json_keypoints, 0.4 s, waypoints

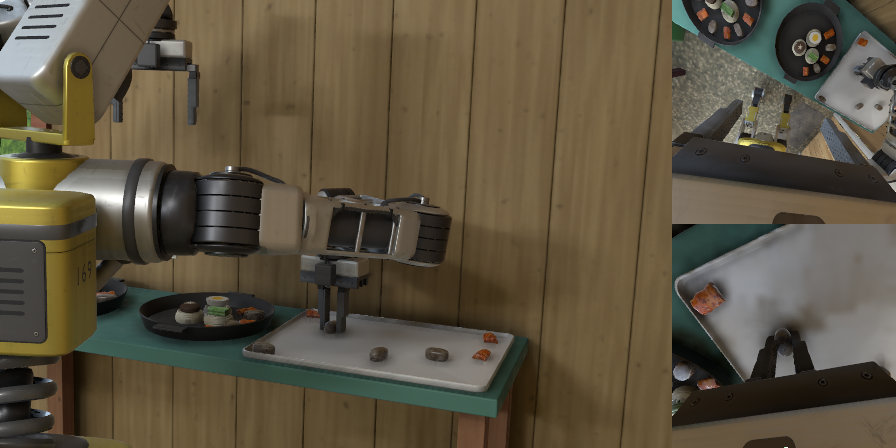R 486 -324 19, 0 0 -100, -39 -92 1, 21. L 402 -31 372, 0 0 -100, 0 -100 0, 110. Base. Camera -944 -415 422, 99 6 -16, 7 -100 3
{"right": {"points": [486.7, -323.5, 139.1, 494.3, -305.1, 19.0, 478.2, -343.0, 19.3]}, "left": {"points": [402.1, -30.8, 492.0, 402.2, -95.9, 372.1, 402.0, 34.1, 372.0]}, "base": [0.0, 0.0, 0.000]}

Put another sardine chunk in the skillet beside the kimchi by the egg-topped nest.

{"right": {"points": [495.4, -307.8, 181.9, 502.5, -290.2, 61.8, 487.5, -326.5, 62.0]}, "left": {"points": [401.9, -30.9, 492.1, 402.0, -96.0, 372.2, 401.8, 34.0, 372.1]}, "base": [-0.1, 0.0, 0.000]}
